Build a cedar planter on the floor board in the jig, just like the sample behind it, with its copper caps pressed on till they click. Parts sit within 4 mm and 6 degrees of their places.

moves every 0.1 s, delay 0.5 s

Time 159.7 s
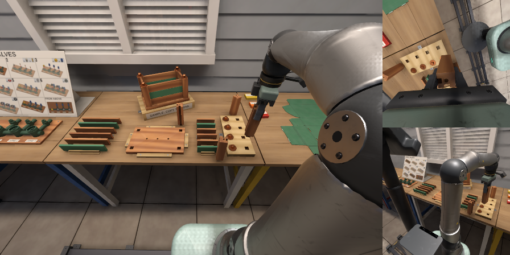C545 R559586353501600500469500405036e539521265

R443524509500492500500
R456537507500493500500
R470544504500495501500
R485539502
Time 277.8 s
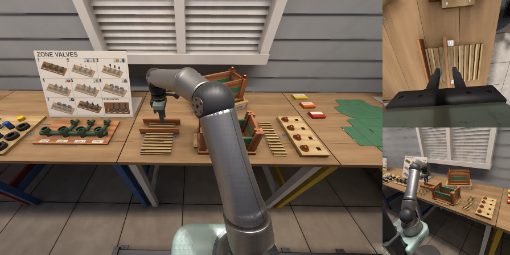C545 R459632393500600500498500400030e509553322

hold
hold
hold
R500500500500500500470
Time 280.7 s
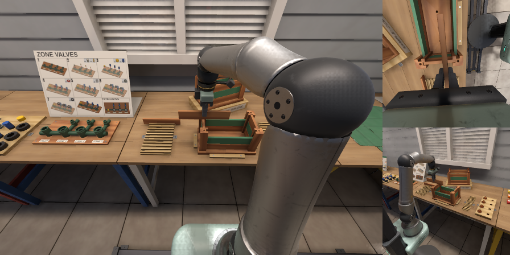C545 R518601371500600500498500400010e536525284

R507518498
R501512500
R500506500
hold
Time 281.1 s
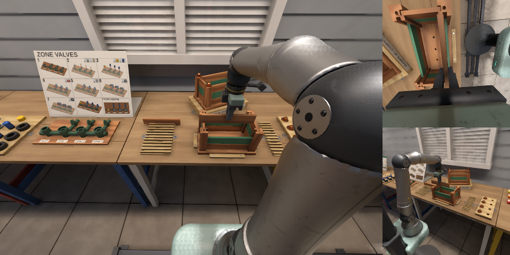C545 R542600363499600500497500400010e539522275

hold
hold
R499501500
R499503501
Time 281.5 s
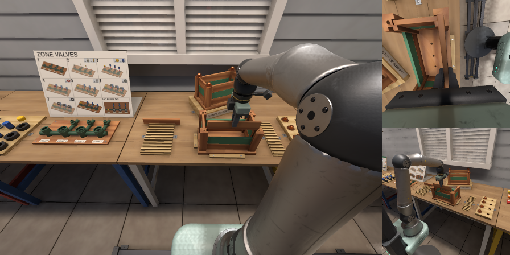C545 R547608362500600500498500400010e540522275

R500509501
R500513500
R500509500
hold
hold
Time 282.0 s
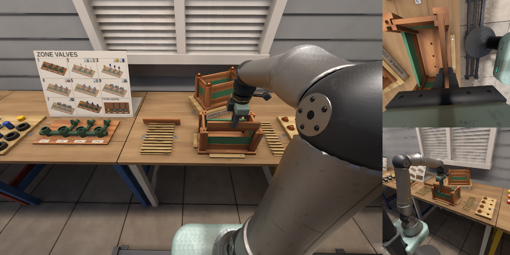C545 R546608362500600500498500400010e540522276

R500511500
R500521500
R500523500
R500518500
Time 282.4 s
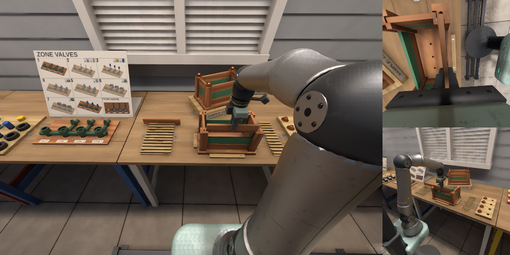C545 R546612362500600500498500400010e541523277

R500511500
R500506500500500500520
hold
hold
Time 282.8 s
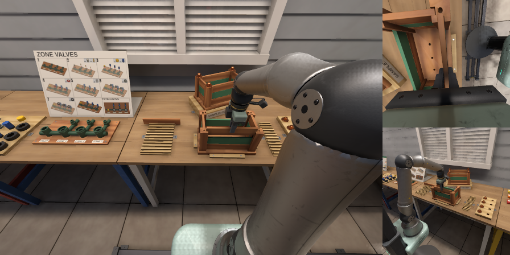C545 R546618362500600500497500400010e541523279

hold
R500498500
R498488501
R493477503
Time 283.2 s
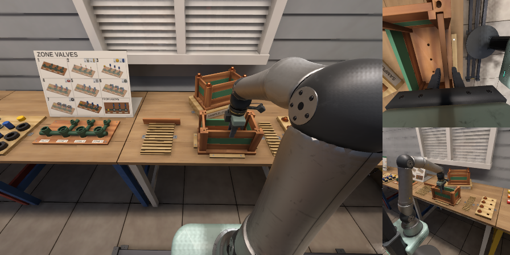C545 R546623362500600500497500400030e542524281

R480473510
R466475518
R454485524
R447497527
R444505530
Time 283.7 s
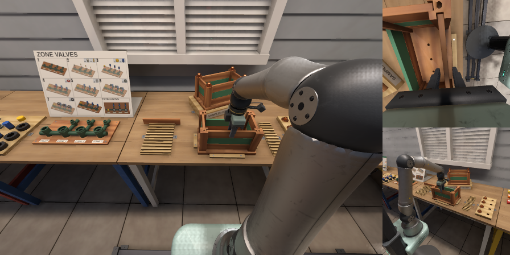C545 R546621362500600500497500400030e541523280

R443507530
R444508529
R444509529
R444509529
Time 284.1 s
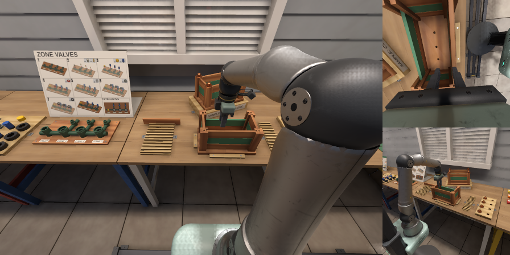C545 R532611369500600500497500400030e539524283

R444509529
R444508529
R444509529
R445513529
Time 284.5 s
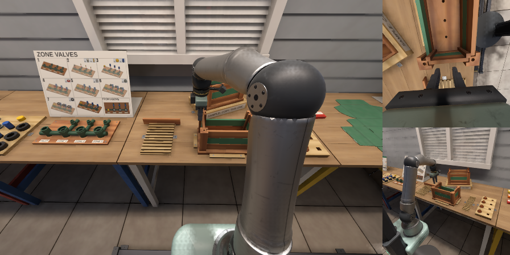C545 R508613382500600499497499400030e534531299

R448518529
R457528527
R467538523
R479547518
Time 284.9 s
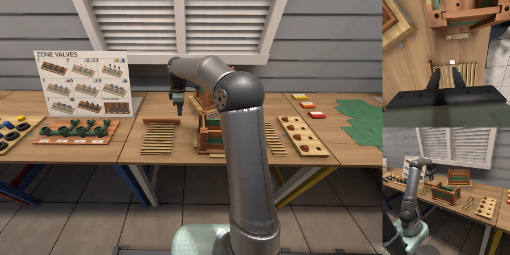C545 R483617395500600499497499400030e523543316

R490550513
R497539508
R499526504
R500513501
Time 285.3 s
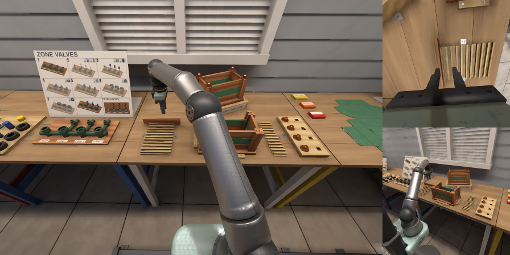C545 R461625408500600499498499400030e507564330

R501506501
hold
hold
hold
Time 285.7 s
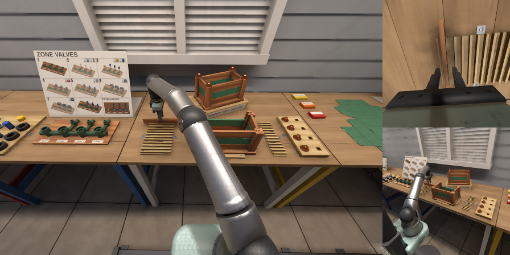C545 R455645414500600499498499400030e501579336

R500500499500500500470
hold
hold
hold
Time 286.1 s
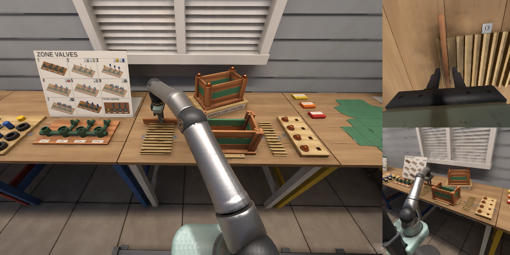C545 R455648414500600500497500400030e501580337

R500497500
R500487500
R501474498
R504459492
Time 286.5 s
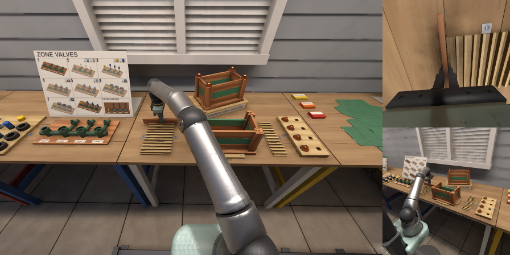C545 R455648414500600500498500400010e501580337

R507447486
R511441483
R515442483
R528448484
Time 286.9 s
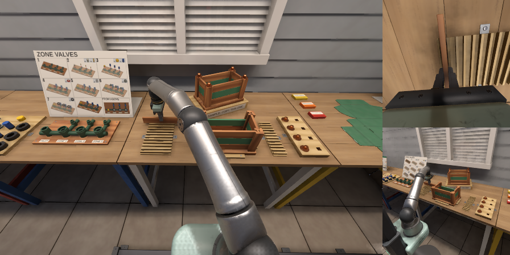C545 R455644414500600500497500400010e501579336

R541457485
R552469487
R558479489
R562487491
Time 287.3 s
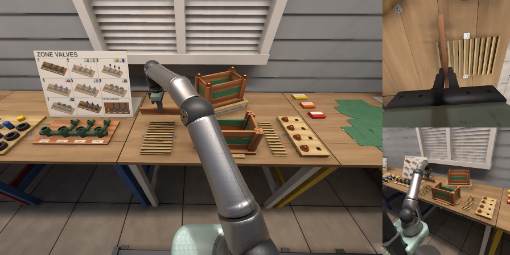C545 R459621408500600500498500400010e505567331

R563493493
R563497494
R563500494
R564501495
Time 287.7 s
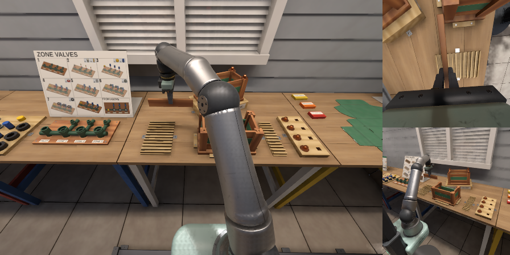C545 R478605401500600500497500400010e516550322

R564501495
R563501495
R561502495
R551503496
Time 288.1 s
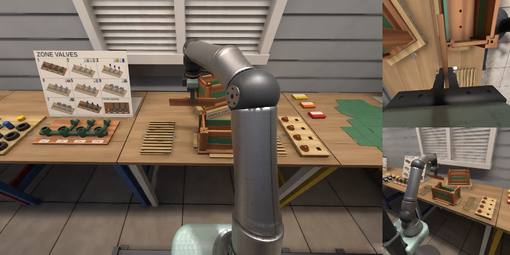C545 R506602398500600500498500400010e530539312

R538505497
R520509498
R507513499
R501510500
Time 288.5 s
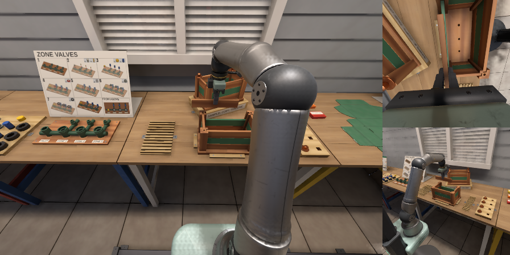C545 R534603395500600500498500400010e541535306

R500505500
hold
hold
hold
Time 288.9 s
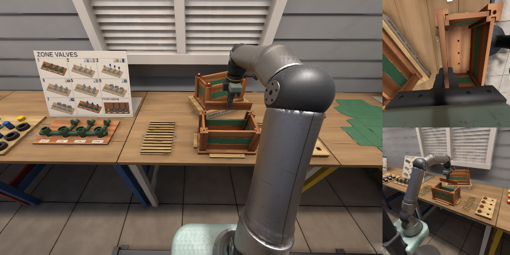C545 R547606394500600500498500400010e546534304

R500502500
R500504500
R500509500
R500513500
R500509500
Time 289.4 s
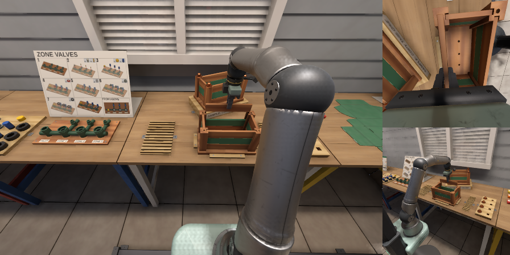C545 R547608394500600500497500400010e547534305

hold
hold
R500500500
hold
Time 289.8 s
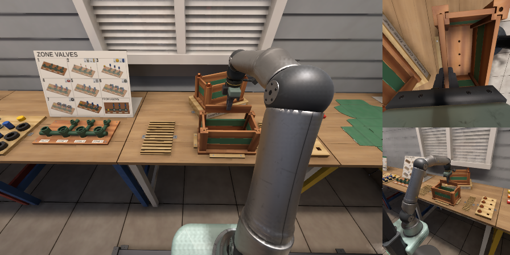C545 R547611394500600500497500400010e547535305

R500506500
R500516500
R500522500
R500521500
R500515500
R500508500
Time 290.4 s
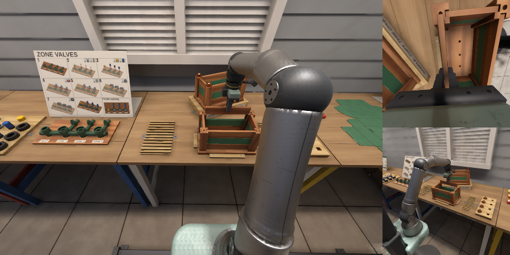C545 R547613394500600500498500400010e547535306

R500503500500500500520
hold
hold
hold
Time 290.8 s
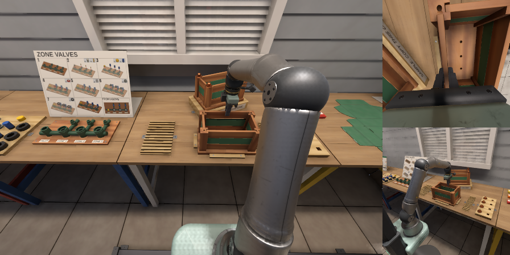C545 R547620394500600500497500400010e547536307

R501493500
R502482500500501500500
R509472497501504500500
R520467493500509500500
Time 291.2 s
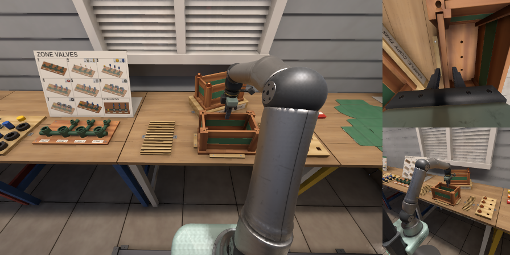C545 R547623394500600500498500400030e547537308

R534471489500515500500
R545483485500520500500
R551495483500523500510
R552504482499524500500
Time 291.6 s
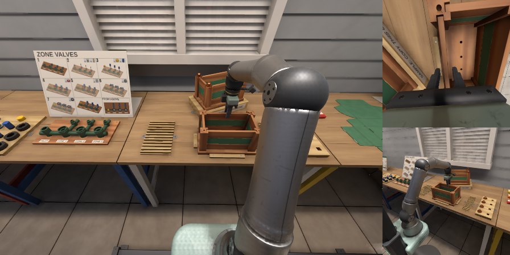C545 R548619394500600500497500400030e547536307

R552510483500523500500
R552512483500523500500
R552513483500523500500
R552514483500523500500
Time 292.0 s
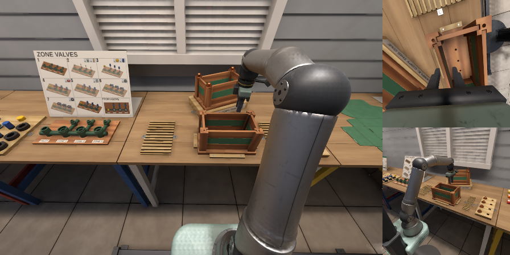C545 R561608389500600501476501403030e550532301

R552513482500523500500
R552513483500523500500
R552513484500523500500
R552514483500523499500
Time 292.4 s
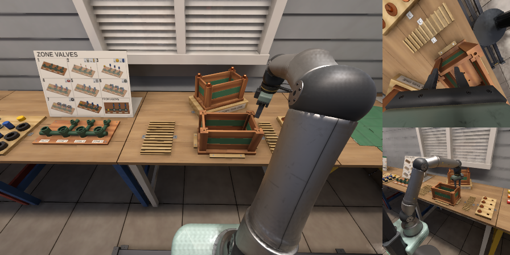C545 R584611381500600500443500418040e555532298

R551515483500523499500
R551516483500523500500
R550521483500522500500
R547528484500520500500
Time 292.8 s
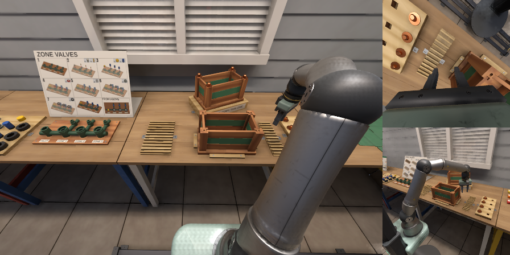C545 R607617374500600500418500443040e562534299

R538536488500517500500
R526545492500512500500e517520514
R514543495500506499500
R505531498500502499500
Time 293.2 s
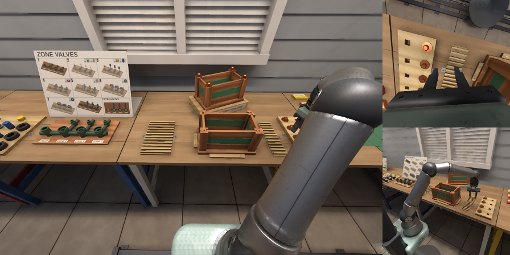C545 R630623366500600500403500475040e571539302

R501517500
R499508501
R499504500
hold
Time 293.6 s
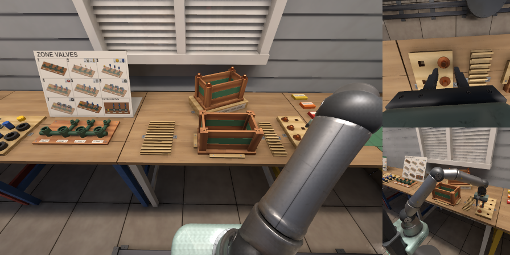C545 R646639360499600500400499500040e581548307

R500500500
hold
hold
R500500500500500500460
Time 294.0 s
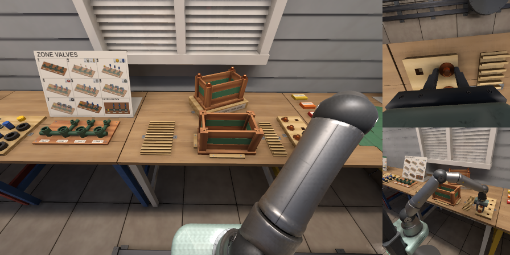C545 R648649360500600500400500502040e583552309

hold
hold
hold
R499493500
R499481501
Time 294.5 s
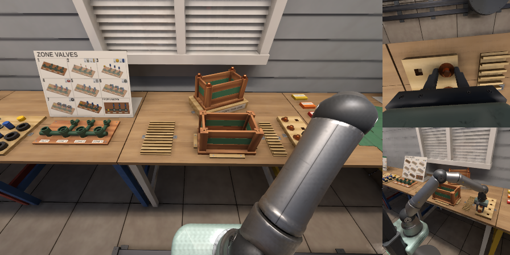C545 R648649360500600500400500502035e583552309

R494466502
R485452504
R473447507
R462452509
R452461512
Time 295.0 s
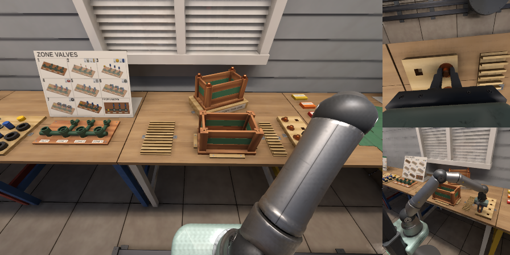C545 R648648360500600500400500502019e583551309

R446469514
R443476515
R440482515
R438486515
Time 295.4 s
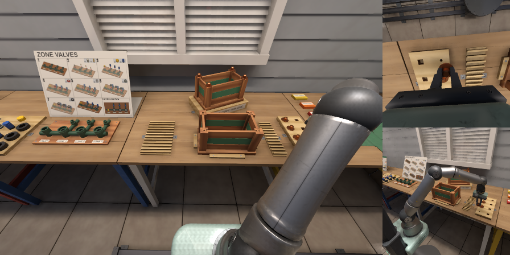C545 R641629362500600501400500502019e576543305

R438490516
R438493516
R437494516
R437494516
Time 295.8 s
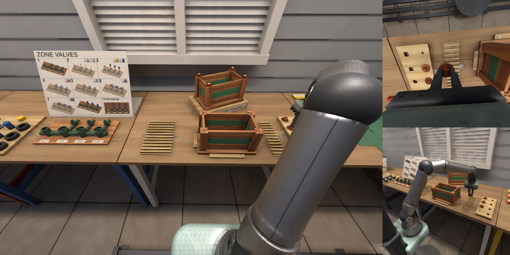C545 R618615368500600500400500502019e562535300

R438494516
R438494517
R437494516
R437495516
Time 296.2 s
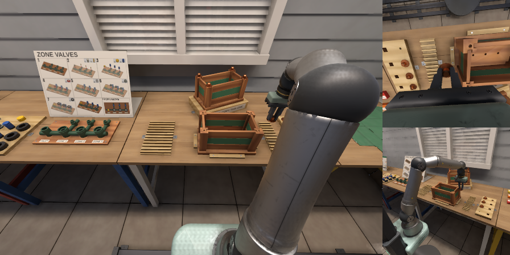C545 R591610375500600500400500502019e551530296

R438494516
R438494516
R438494516
R445496514
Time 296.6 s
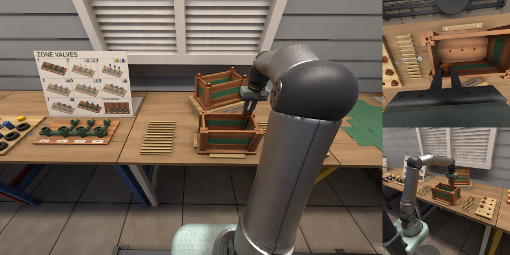C545 R564607382500600500400500502019e543529296

R458499511
R473504507
R487511503
R497512501
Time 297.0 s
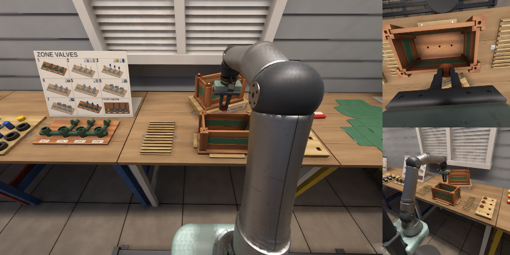C545 R536605389500600500400500502019e535531300

R500507500
R500503500
hold
hold
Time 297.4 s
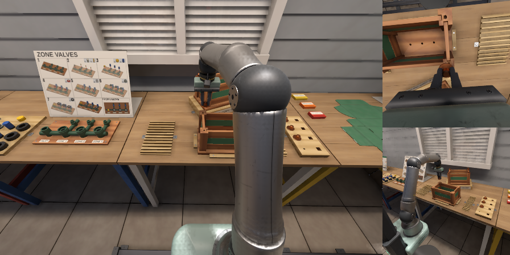C545 R517604395500600500400500502019e529535306

hold
R500501500
R500504499
R500509499
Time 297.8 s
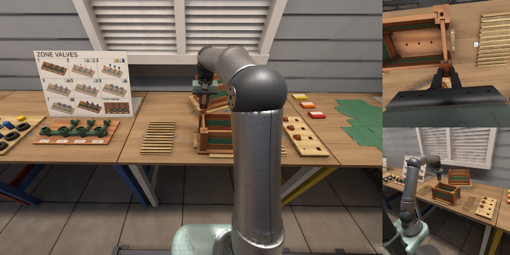C545 R516608395500600500400500502019e529535306

R499512500
R499512501
R500511500
R501510500
R500508500
